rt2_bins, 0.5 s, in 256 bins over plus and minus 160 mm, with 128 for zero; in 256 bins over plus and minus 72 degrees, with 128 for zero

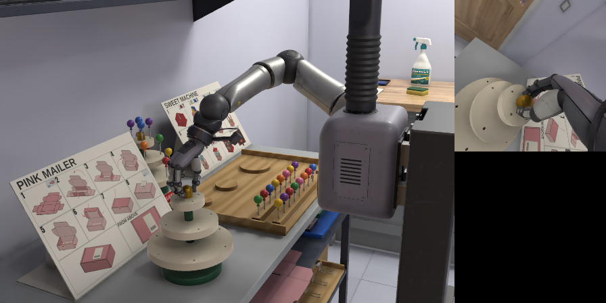R 423 89 210, 0 0 -100, 45 89 0, 22, tips 12 20 105, 20 54 106, 5 54 105, -8 34 55. Base. Camera -163 1025 676, 43 -84 -32, -90 -44 -3

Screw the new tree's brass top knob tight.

0 128 128 128 128 128 52 247 131 153 117 125 115 122 127 118 123 128 128 125 128 128 128
